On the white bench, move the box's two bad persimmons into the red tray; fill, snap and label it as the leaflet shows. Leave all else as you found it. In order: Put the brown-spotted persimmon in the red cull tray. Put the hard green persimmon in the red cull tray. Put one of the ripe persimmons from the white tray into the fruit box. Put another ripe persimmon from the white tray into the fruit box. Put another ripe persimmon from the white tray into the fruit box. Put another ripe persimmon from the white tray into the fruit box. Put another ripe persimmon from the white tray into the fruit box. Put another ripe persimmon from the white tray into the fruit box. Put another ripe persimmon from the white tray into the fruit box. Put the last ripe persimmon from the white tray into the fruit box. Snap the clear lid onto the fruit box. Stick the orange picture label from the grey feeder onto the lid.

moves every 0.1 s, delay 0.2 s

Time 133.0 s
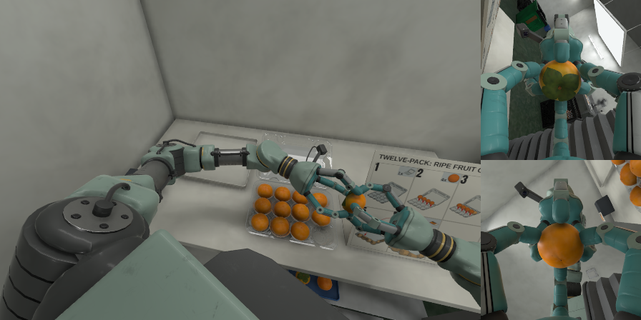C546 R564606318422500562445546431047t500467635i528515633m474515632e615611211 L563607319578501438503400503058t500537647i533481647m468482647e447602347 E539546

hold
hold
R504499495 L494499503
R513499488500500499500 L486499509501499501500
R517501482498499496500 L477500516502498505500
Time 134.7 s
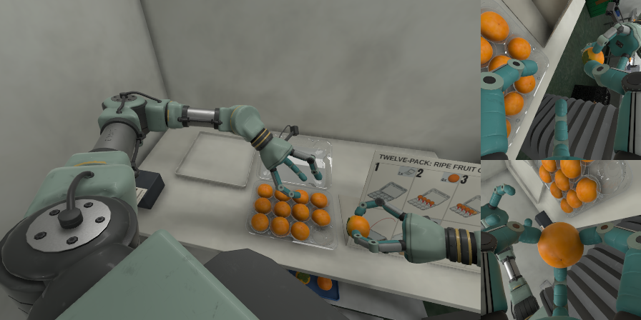C546 R565616306430555544482547413047t500467635i528515633m474514632e628585212 L541611337571556457555418484066t500541646i536480647m465480647e429570354 E539546

R493510504490494479500 L480503515510494521500
R493510506490494479500 L480503515510494521500e512475505
R494510508490495479500 L479504515510494522500
R494510511491495478500e484470552 L479504515510495522500
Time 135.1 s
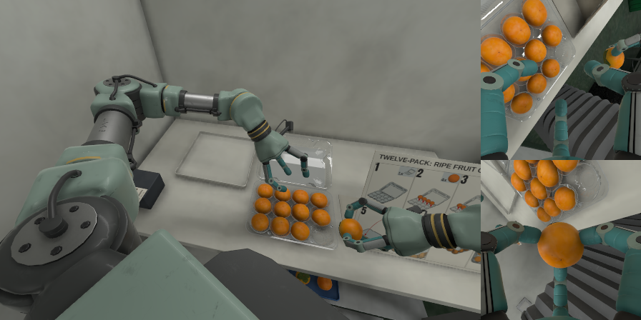C546 R563622307446578530501537407047t500466635i528515633m474514632e628574228 L532614344554579470577439480066t500541646i536480647m465480647e430559356 E539546

R494510513491495478500 L480504515510495521500
R494510514491495479500 L481503514510495521500
R494510514490495479500 L481503514510495521500
R494510514490495479500 L482503513509495520500
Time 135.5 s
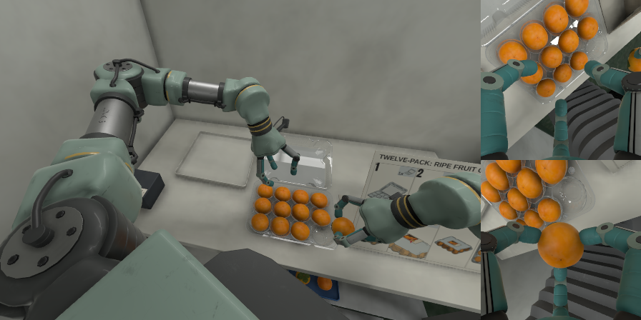C546 R562626310464591519514526404047t500466635i528515633m474514632e624566241 L525616349536591481590460480066t500541646i536480647m465480647e434553357 E539546

R495510514491494480500 L483503512508495518500
R496508512493495483500 L485503510507496516500
R497506508494497486500 L487502509507496514500
R498503505496498491500 L491501506505497510500
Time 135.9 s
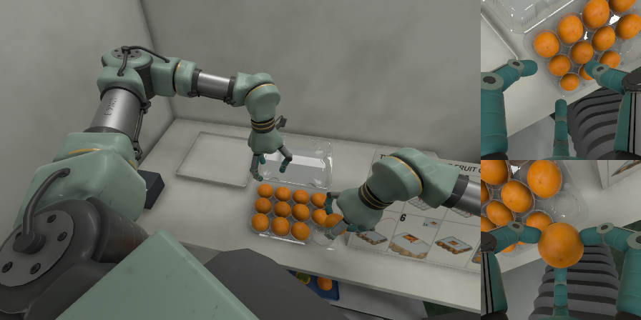C546 R561630315487599506525509403047t500466635i528515633m474514632e613558259 L518618354514599493597485482066t500541646i536480647m465480647e440547358 E539546

L496500502503499506500
hold
R500499498
L500498498
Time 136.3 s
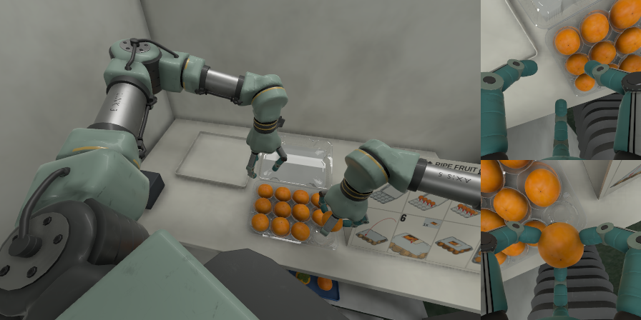C546 R560632317500600500528500404047t500466635i528515633m474514632e606555267 L514619358501600500599499486066t500541646i536480647m465480647e445544358 E539546

hold
hold
hold
R500499498
L501498497
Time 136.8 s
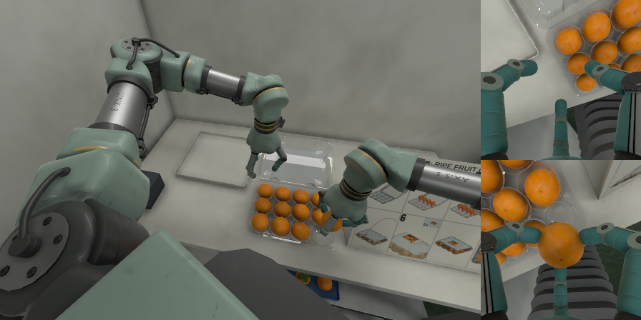C546 R560632318500600500528500404047t500466635i528515633m474514632e606555267 L514619358500600500599500485066t500541646i536480647m465480647e445544358 E539546

hold
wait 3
Lt500506502i505497501m495497501
Lt500518504i516490503m483490503
Lt500531502i528484501m472483501
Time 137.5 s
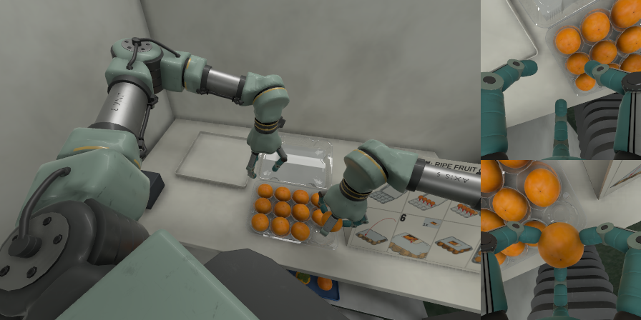C546 R560633317500600500528500404047t500466635i528515633m474514632e606555267 L514619357500600500599500485066t500541646i536480647m465480647e445544358 E539546

Lt500535498i530482498m470482498
Lt500523497m479487497
Lt500513497
Li504498499m496498499
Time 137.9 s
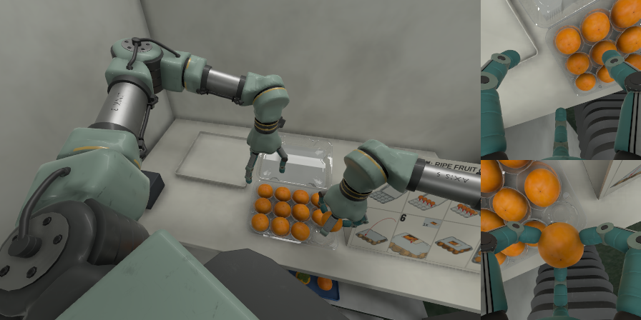C546 R560633317500600500528500404047t500466635i528515633m474514632e606555267 L514619357500600500599500485132t500575649i564463648m436463648e445544358 E539546

hold
Lt500500499
R500500498500499499500 L500499499500499499500t500494500i496502500m503502500
R500504498500496497500 L501500503501497498500t500487500i489506500m510506500
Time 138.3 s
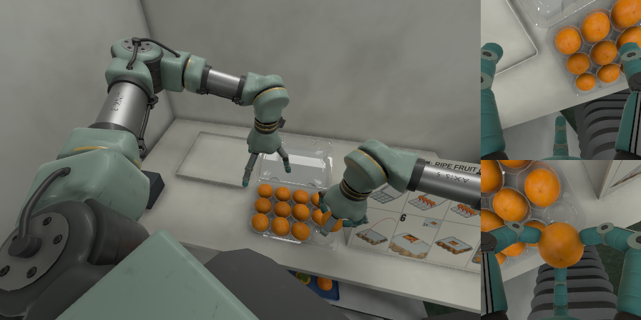C546 R560633317500600500528500404047t500466635i528515633m474514632e606555267 L514619357500600500599500485142t500583647i571459646m429459647e445544358 E539546

R500510498499491495500 L501501509503493496500t500487500m510506500
R500516499498486493500 L502502516504489494500t500490500i491506500m509505500
R500523499497484492500 L503502521505486492500t500494500i491506500m509505500
R500529499498486493500 L504503524506483490500t500496500i490506500m509505500
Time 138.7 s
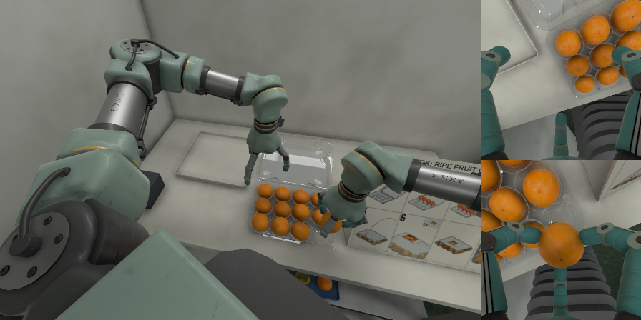C546 R560634317503600500532499405047t500466635i528515633m474514632e605555268 L514619359502600501599498489127t500571647i562464647m438464647e444545358 E539546

R500533499499491495500 L505504525507482489500t500495500i490505500m509505500
R500530498500495497500 L505504525507481489500t500494500i490505500m509505500
R500523498t500502499i496499499m505498498 L506504526507481489500t500493500i490506500m509506500
R500512498t500501500i499499500m502499500 L505504526507481489500t500492500i490506500m509506500
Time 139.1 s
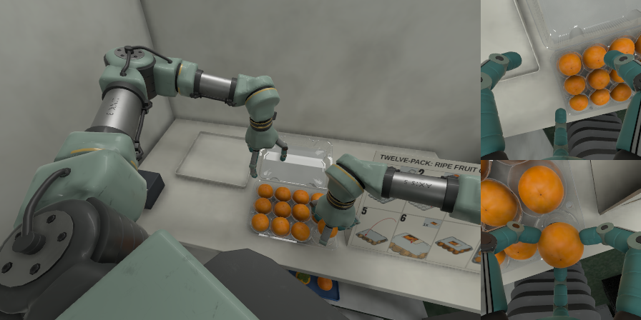C546 R561644317511599498547493412047t500466635i528515633m474514632e600558272 L516621367512599509599487507106t500564647i551471647m448470647e440548357 E539546

R500504498500500500500t500499501i501500501m499500500 L505504526507482489500t500492500i490506497m510506499
Rt500498503i502501503m498501501 L505504526507482489500t500492500i490506492m510506495
R500495499t500497503i502502504m497502502 L505505527507482489500t500492500i491505491m510506491e500509500
R500485498 L506507531506482490500t500492500i496502494m505503494e504510502
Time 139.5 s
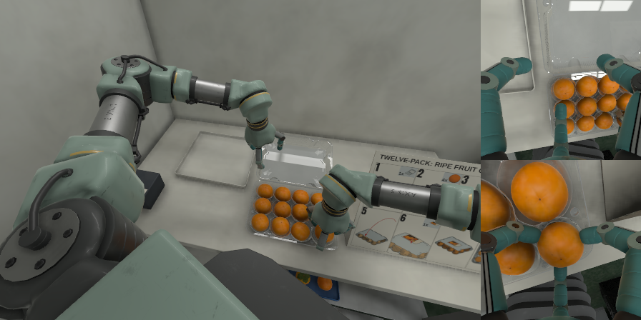C546 R561650317512599498549492413049t500465636i529516634m473515633e599563273 L518623379523595522591471530080t500554647i538478645m460477647e436553357 E539546

R500474498m497502504 L507509533506485491500t500488494i498501497m504502495
R501459498t500501499m497502504 L507509531504490494500t500488491
R502447496500501501500i501501500 L505508525t500496499i496502498m505502497
R507442487501503502500 L503504515t500501501i500500499m500500499
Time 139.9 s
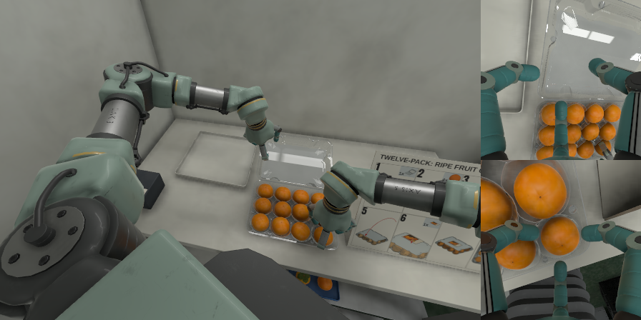C546 R561646317512599498549492413055t500463639i531518638m471516635e599560273 L521625389528590532580460544063t500544646i532482638m467482639e437556357 E539546

R513444476501505504500t500499500 Lt500498497
R519455464502507506500 Lt500496497i498501499m502501499
R523468458502509508500 Lt500498497i501500501m499499500
R522480461502508508500 Lt500500498
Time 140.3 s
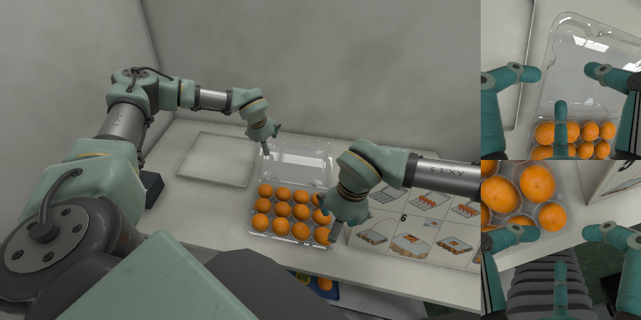C546 R563628314510599499546494412056t500464638i532518638m468518638e605547267 L522628396529589535577457546056t500539642i530482637m470483637e439558357 E539546

R517488470501507506500 L500498499i502499501
R510493483
Lt500500499
hold
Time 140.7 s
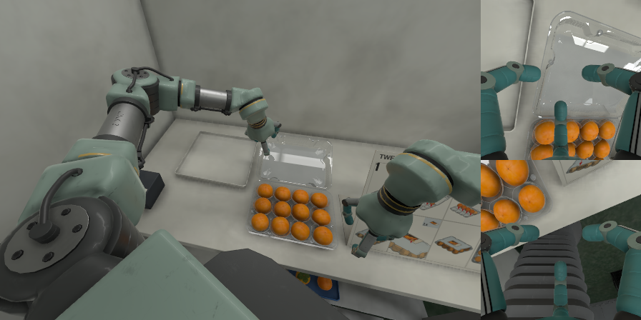C546 R569619302501600501538500408057t500463638i532518638m468518638e617543253 L522628396529589535578457546055t500536638i531483637m469482637e438558358 E539546

hold
R500499498
hold
hold
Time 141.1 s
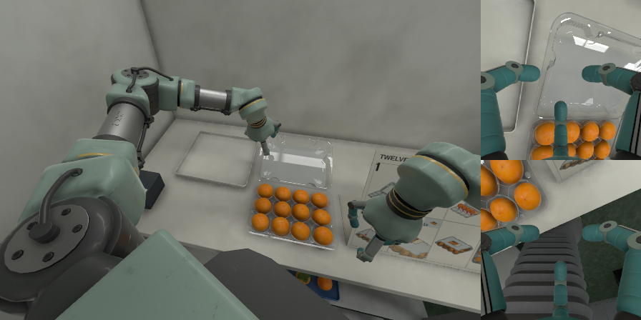C546 R571619300501600500537500407057t500463638i532518638m468518638e618543250 L522628396529589535577457546056t500536637i531482637m469482637e439558357 E539546

R501499498 L501498498
R501499498 L501498498
L501498498
hold
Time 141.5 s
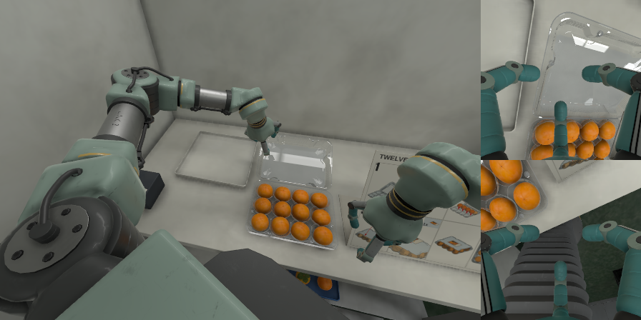C546 R571619300501600500537500407057t500463638i532518638m468518638e618543251 L522628396529589535578457546056t500536637i531482637m469482637e438558358 E539546

hold
L501509502
L502521507
L502531510
L503533511
L505530509
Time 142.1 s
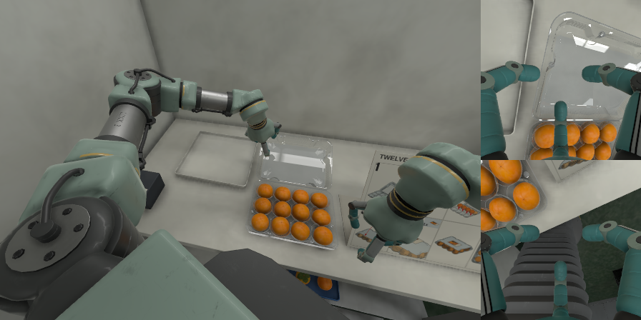C546 R571619300501600500537500407057t500463638i532518638m468518638e619543251 L522631398529589535577457546056t500536637i531482637m469482637e440560358 E539546

L507524506501500501500
L511514501501501501500
L512504497502503502500
L509495495502506502500
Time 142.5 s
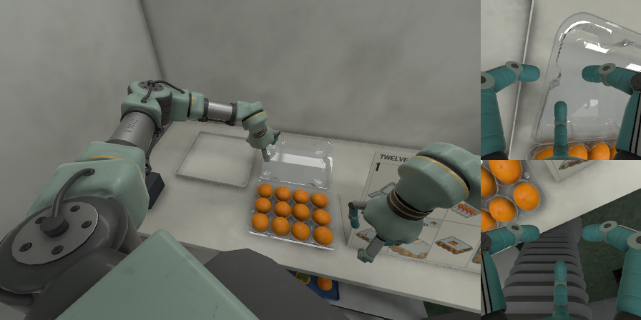C546 R571619300501600500537500407057t500463638i532518638m468518638e618543250 L524642401528589535578457546056t500536637i531482637m469482637e444566358 E539546

L503488494502509503500
L498482494502513505500
L496476493503516507500
L496473492503519508500
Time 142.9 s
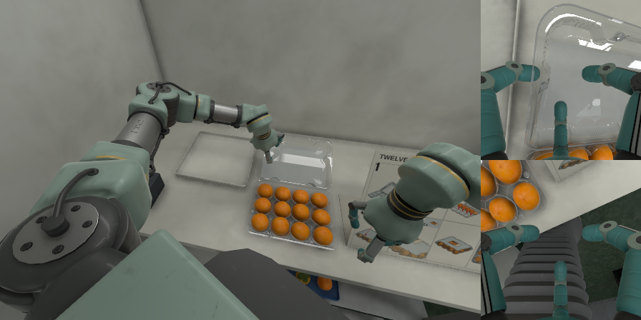C546 R571619300501600500537500407057t500463638i532518638m468518638e618543250 L527642400528589535582459539056t500536637i531482637m469482637e446565359 E539546

L496471491503520508500
L495471490503521508500
L494471489504521508500
L493472487504521508500e495479499
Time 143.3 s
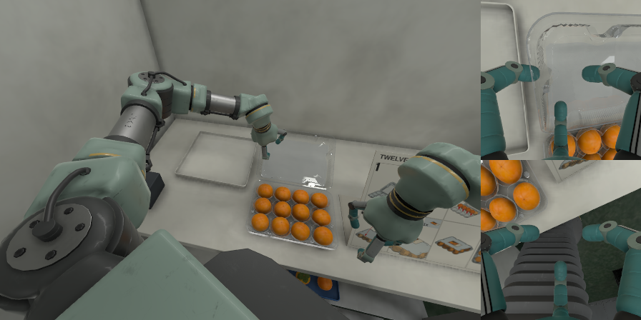C546 R571619300501600500537500407057t500463638i532518638m468518638e619543250 L526635398527591532591465521056t500536637i531482637m469482637e445560359 E539546

L492472485505521507500e492478498
L491471481505521507500
L490470477505521507500
L489469470504521507500
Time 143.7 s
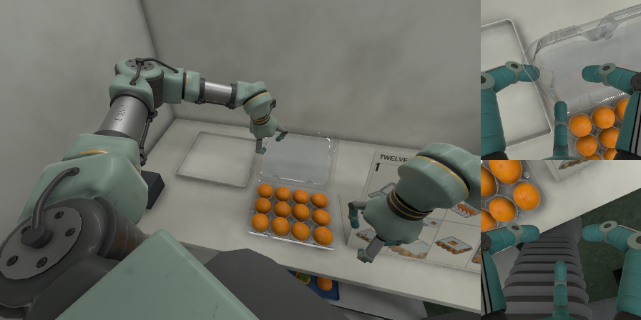C546 R571619300501600500537500407057t500463638i532518638m468518638e618543250 L523624394527591530596474491056t500536637i531482637m469482637e440550358 E539546

L487470463503520507500
L485472455502519507500
L485475449501516506500
L485481445499513505500
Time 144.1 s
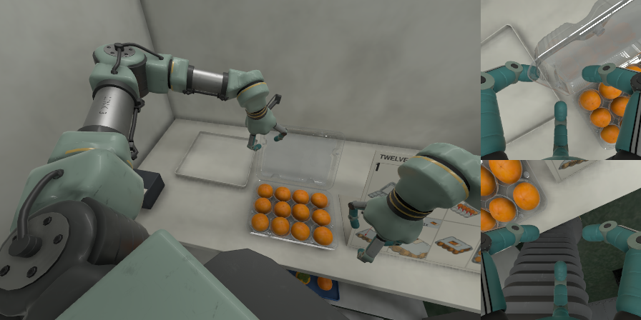C546 R571619300501600500537500407057t500463638i532518638m468518638e618543250 L519615385527592528593482469056t500536637i531482637m469482637e435545356 E539546

L485487442497510504500
L486495441496508503500
L487501441495505503500
L487507442493503503500e501499500
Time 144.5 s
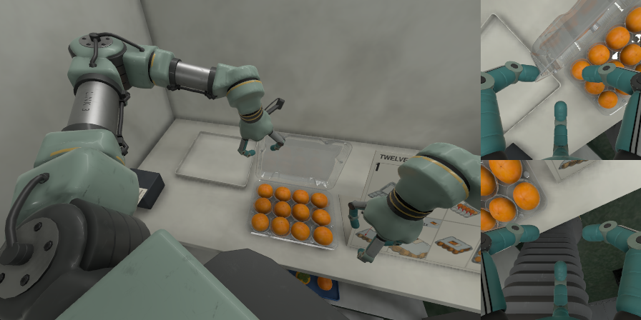C546 R571619300501600500537500407057t500463638i532518638m468518638e619543251 L513608365526594523587488452056t500536637i531482637m469482637e428541354 E539546

L488512443491502503500
L489518446487502503500
L489522449483502504500i499501499
L490528453480502504500
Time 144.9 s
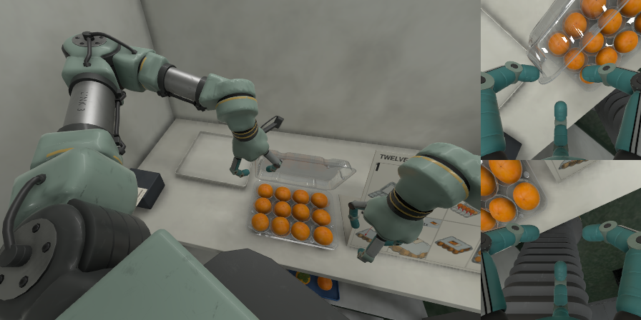C546 R571619300501600500537500407057t500463638i532518638m468518638e619543251 L509610347524596516585487450056t500536637i531481637m469482637e428540354 E539546

L491534456480502504500
L492539462483502504500i500502500
L493541467488502503500
L495542474494501503500e515524506
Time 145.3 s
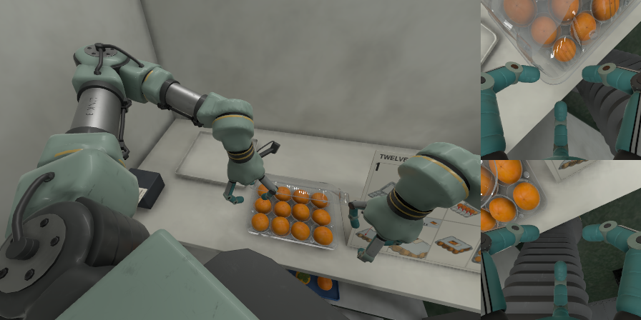C546 R571619300501600500537500407057t500463638i532518638m468518638e619543251 L506620330520598494585480451056t500536637i531482637m469482637e429547355 E539546

Re500502501 L496542479e518523505
L497536483501500502500
L498529487i501501500
L499517492
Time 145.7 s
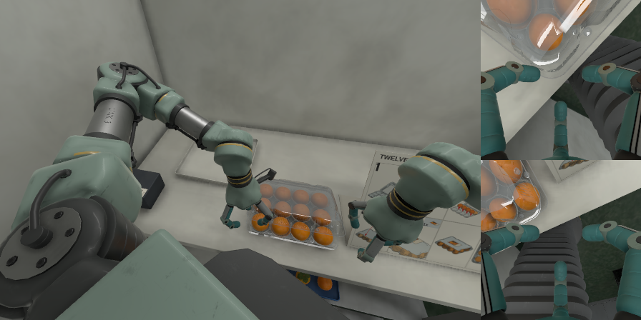C546 R571619300501600500537500407057t500463638i532518638m468518638e619543251 L503635320515597484585478452056t500536637i531482637m469482637e434556357 E539546

L500506496
L501491501500500501500
L501478505500501502500i501502501
L503465510500501504500
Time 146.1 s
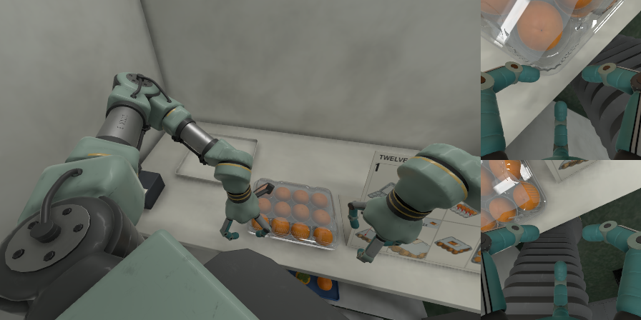C546 R571619300501600500537500407057t500463638i532518638m468518638e619544251 L503643317515598485585480452056t500536637i531482637m469482637e437561357 E539546

L506459511500501505500i500499500
L520465506499500506500i499499500
L535477498499500507500
L547489492499501507500
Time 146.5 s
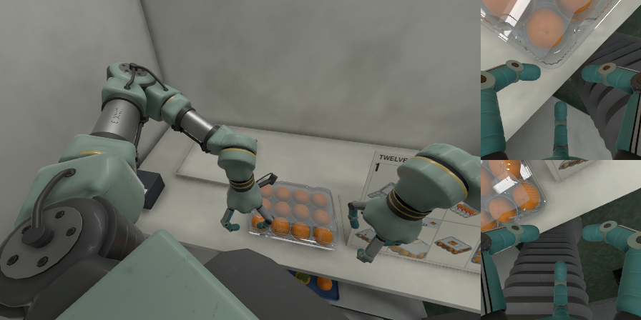C546 R571619300501600500537500407057t500463638i532518638m468518638e619544251 L503634320511598484586483451056t500536637i532483638m469482637e437554357 E539546

L550498488499501507500e571495504
L543510485499501506500
L532520483500500505500
L518525483501500504500
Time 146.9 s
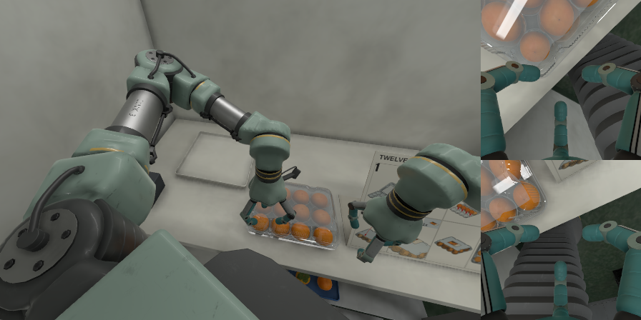C546 R571619300501600500537500407057t500463638i532518638m468518638e619544251 L517629319503598483587489451056t500536637i531482637m469482637e456549360 E539546

L509525486
L503521490
L500516494500500500500
L499513496
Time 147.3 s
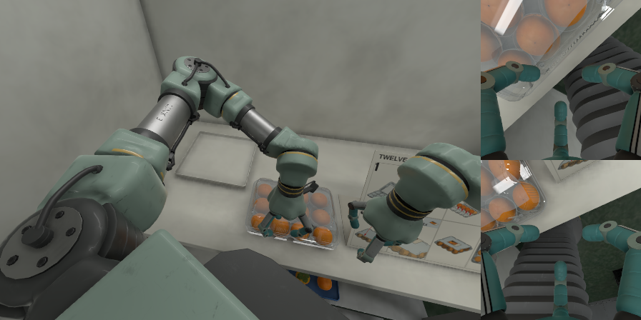C546 R571619300501600500537500407057t500463638i532518638m468518638e618543251 L525636314497599483587495451056t500536637i531482637m469482637e471554359 E539546

L499512496
L499508497
hold
hold
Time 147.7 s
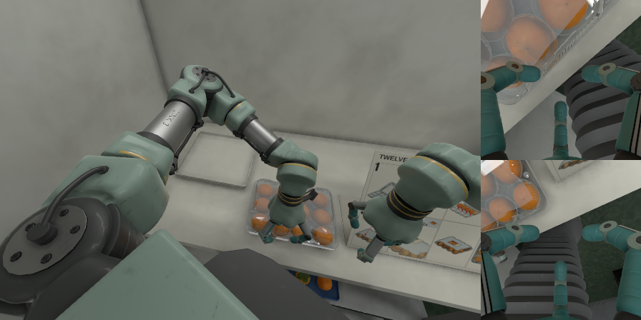C546 R571619300501600500537500407057t500463638i532518638m468518638e618543251 L526641313497599483587495451055t500536637i530482637m469482637e474558359 E539546

L499499498i502499501
L500490498
L500480500500498501500
L503472504501492501500
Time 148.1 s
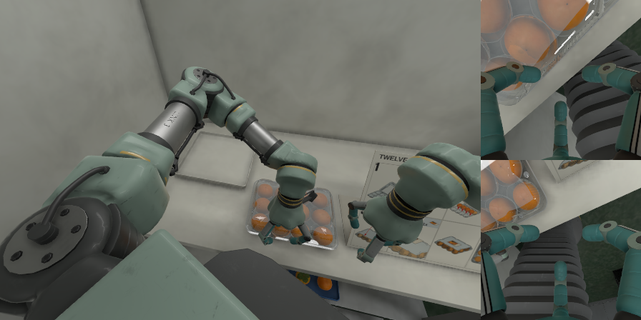C546 R571619300501600500537500407057t500463638i532518638m468518638e618543251 L526642312497599484587495451055t500536637i530482636m469482637e474558359 E539546

L505471507502486501500
L506477509502481501500
L507483511502479501500
L507488512503478501500
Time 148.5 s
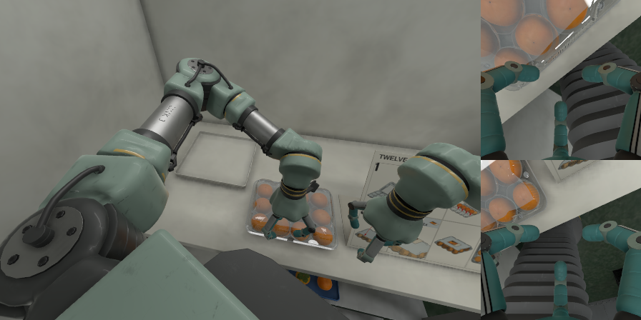C546 R571619300501600500537500407057t500463638i532518638m468518638e618543251 L527634314497599484592496460057t500536637i532482637m469482637e473554359 E539546

L508491512503478501500
L508492512503479502500
L508493511503479502500
L508493511503479501500
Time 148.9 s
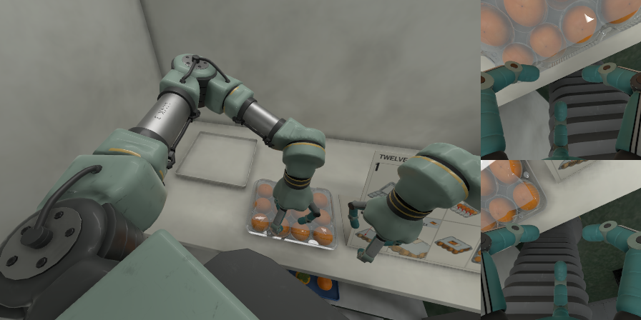C546 R571619300501600500537500407057t500463638i532518638m468518638e618543251 L530630319500599487599498486057t500536637i532482637m469482637e471552359 E539546

L507493511503478501500
L507493512503478501500
L507493512503478501500
L508493512503478501500
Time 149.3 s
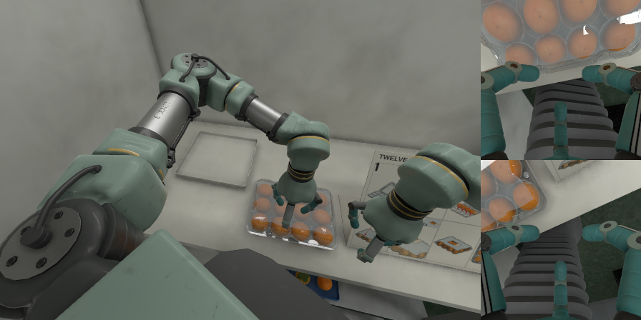C546 R571619300501600500537500407057t500463638i532518638m468518638e618543251 L532628323501600490599500512057t500536637i532482637m469482637e471551359 E539546

L508493511503479501500e505495499
L508493511503479502500
L507493510503480502500
L505495507502485501500
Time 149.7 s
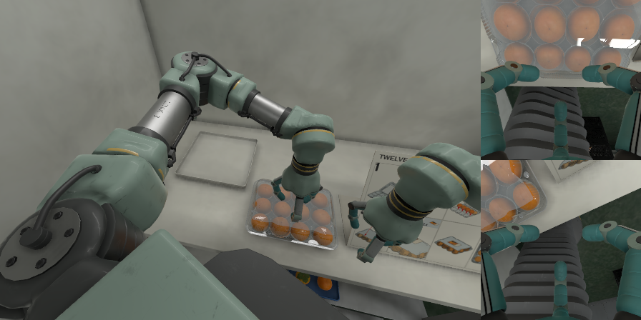C546 R571619300501600500537500407057t500463638i532518638m468518638e618543251 L535626328502600494593501538057t500536637i532482637m469482637e472550359 E539546

hold
hold
L499499499
hold
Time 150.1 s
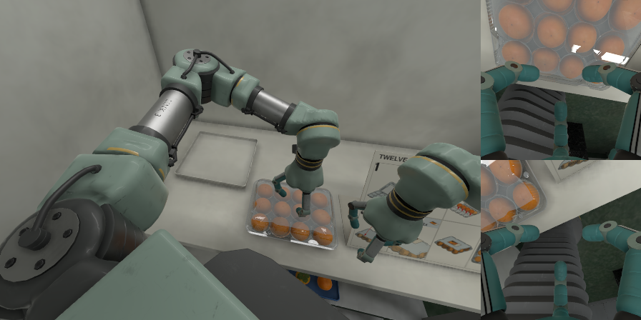C546 R571619300501600500537500407057t500463638i532518638m468518638e618543251 L537625331501600496585501552057t500536637i532482637m469482637e473549358 E539546

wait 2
L499500499
hold
L498500500
hold
L499499499
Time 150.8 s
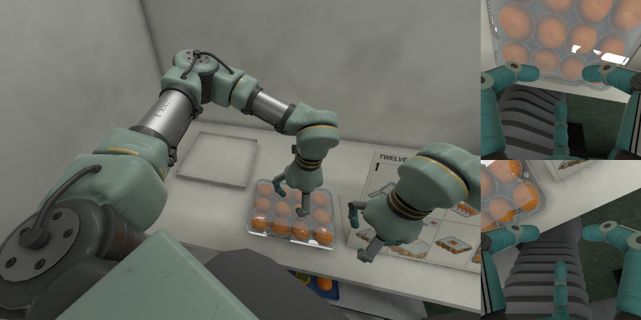C546 R571619300501600500537500407057t500463638i532518638m468518638e618543251 L537625331501600496585501552057t500536637i532482637m469482637e473549358 E539546

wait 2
L503496503501493501500
L505495507502486501500
L507493510502482501500
L506494509502482501500
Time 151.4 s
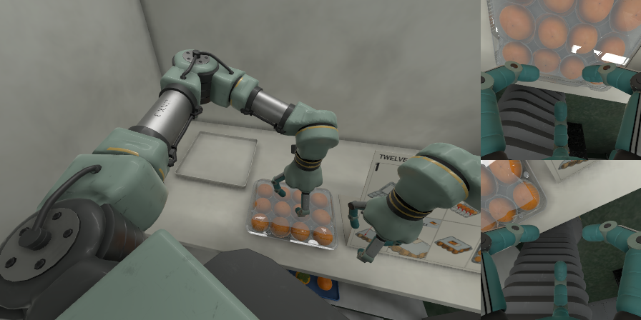C546 R571619300501600500537500407057t500463638i532518638m468518638e618543251 L537625331501600497583501556057t500536637i532482637m469482637e473549358 E539546

L505495507502485501500
L504496505502488501500
L502497503
L501497501501497500500
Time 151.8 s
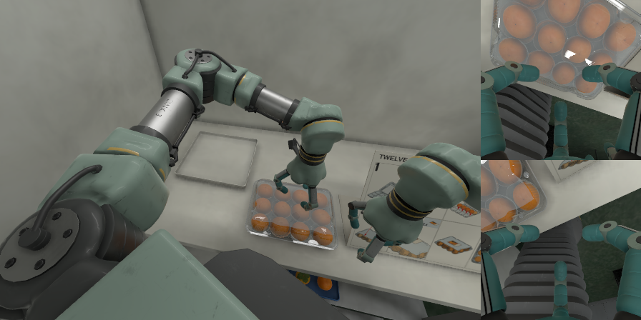C546 R571619300501600500537500407057t500463638i532518638m468518638e618543251 L539623335500600499571501570057t500536637i532482637m469482637e474549358 E539546

hold
hold
hold
Rm500501500
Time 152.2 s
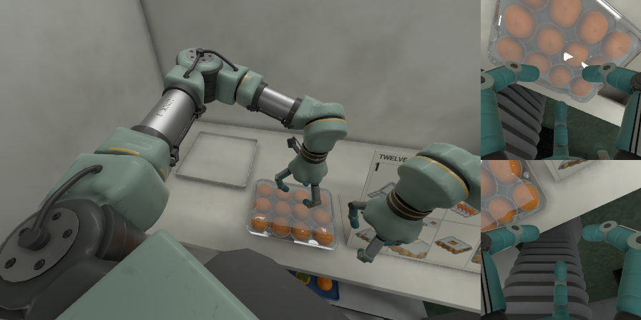C546 R571619300501600500537500407057t500463638i532518638m468518638e618543251 L540623336500600500567500575057t500536637i532482637m469482637e475548358 E539546

Rt500494504i505503504m495503504
Rt500480509i517510509m483510509
Rt500465510i526515510m473515510
Rt500463505i533519505m467519505
Ri525514500m475515500
Rt500487498
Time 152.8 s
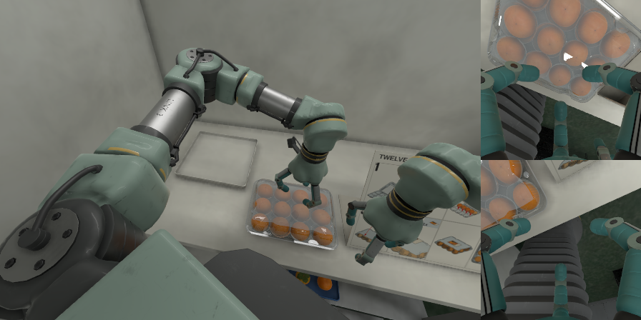C546 R571619300501600500537500407105t500437648i551530648m449529648e618543251 L540623336500600500567500574057t500536637i532482637m469482637e475548358 E539546

hold
Rt500497499
Rt500500499
R500498499500500501500t500506500i496498500m504498500 L500498499t500497498i496503495m504502495
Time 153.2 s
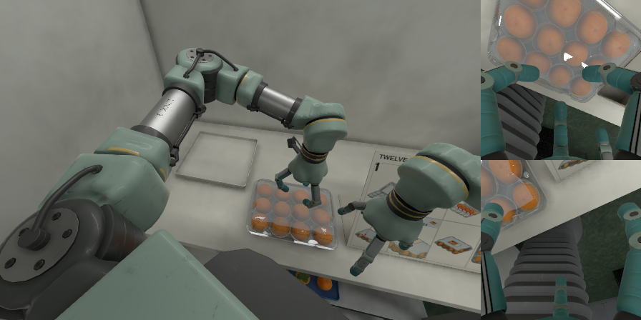C546 R571619300501600500537500407142t500418647i570540647m429541647e618543251 L540623336500600500567500574057t500536637i532482637m469482637e475548358 E539546

R500497498501502504500t500513500i489494500m510494500 L503492502500504500500t500494496i495503496m504503496
R501496498503504508500t500513500m510494500 L506484504500508500500i495503496m504503496
R502494497504506512500t500510500i490495500m509494500 L510475508500512500500i496502499m504503499
R503493496505507515500t500506500i490495500m509494500 L513469510500516500500t500499499
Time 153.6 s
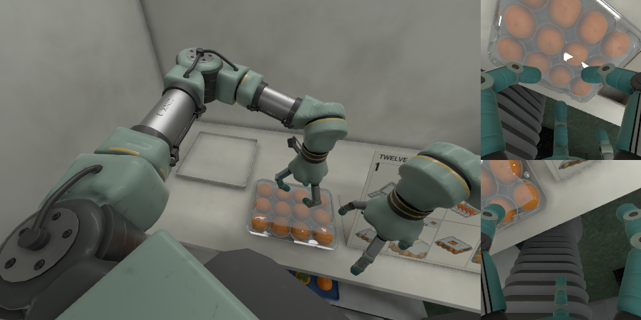C546 R571619300499600501536501407137t500424647i566538647m433539647e619544250 L540622336500600500568500574050t500534635i529484634m472483634e475548358 E539546

R503492496506508517500t500504500i490494500m510494500 L516463512500518500500i495503500m505502500
R503492495506509519500t500505500i490494500m510495500 L517460513500520500500t500498500i495503500m505502500
R503491496506510520500t500506500i490494500m510495500 L517459514500521500500m505503500
R503491496507510520500t500507500i490494500m510495500 L517458514500522500500t500497500i495503500m504503500
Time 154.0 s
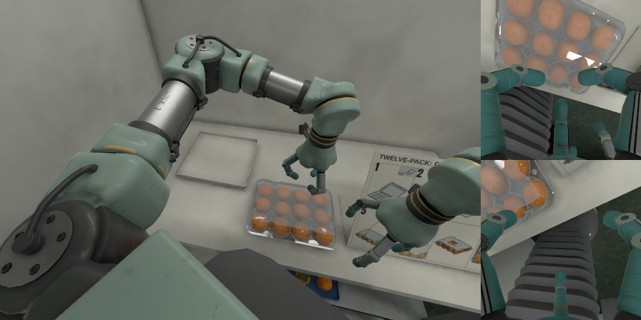C546 R571617299483598507528511405111t500435647i554531647m445531647e625549241 L544613340500600500579500561042t500531633i525486633m476486633e477541357 E539546

R503492496507510520500t500508500i490494500m510494500 L517458514500522500500t500494500i495503500m504503500
R502492496507510520500t500509500i490494500m510494500 L517458515500521499500m504503500
R502492496506510520500t500509500i490494500m510494500 L517459515500521500500t500495500i495503500m505503500
R502492496506510520500t500509500i490494500m510494500 L517459515500521500500t500496500i495503500m505502500
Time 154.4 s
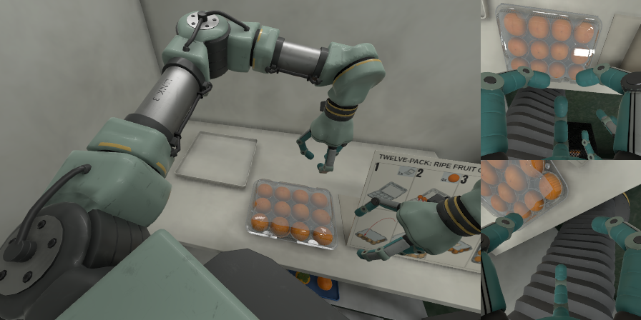C546 R572614299462591518512524404088t500442647i542524647m457525647e630558227 L551598345500600500592500538031t500527633i519489633m481489633e481531354 E539546

R502492496507510520500t500509500i489494500m511494500 L517458514500522500500t500496500i495503500m505502500
R502492496507510520500t500512500i489494500m511494500 L517458514500521499500t500495500i495503500m505503500
R502492496507510520500t500512500i489494500m511493500 L515461513501520499500t500495500i495503500m505503500
R502492496507510520500t500512500i495497500m510494500 L513466512501518500500t500495500i495503500m505503500
